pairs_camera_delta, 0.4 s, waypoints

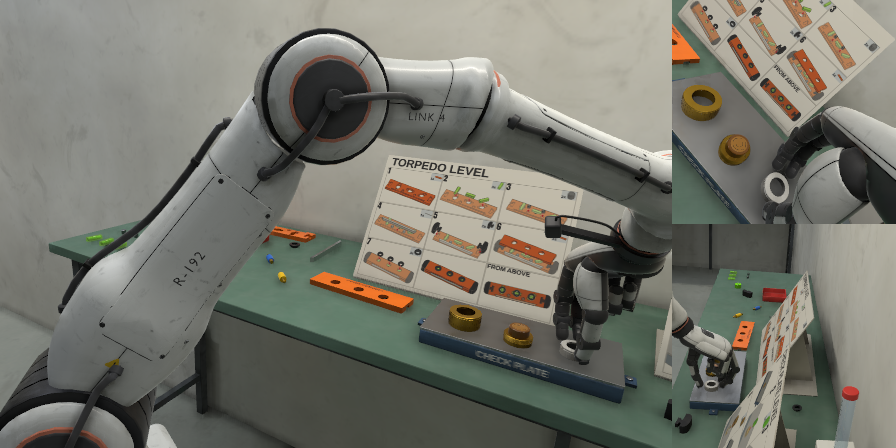R 370 177 712, -4 96 27, 23 -26 94, 42, tips 21 33 177, 34 97 178, 9 97 178, -14 60 80, -31 59 73. Base. Camera 1205, 5 -96 -28

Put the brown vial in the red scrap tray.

position x=-14 y=-33 z=-2 grip=+6 thumb thumb_x=+1 thumb_y=-1 thumb_z=+0 index index_x=+0 index_y=+5 index_z=+0 middle middle_x=+0 middle_y=+3 middle_z=+0 ring ring_x=+0 ring_y=-3 ring_z=+10 little little_x=+1 little_y=-2 little_z=+8 | base forward=+0 left=+0 turn_left=+0.0
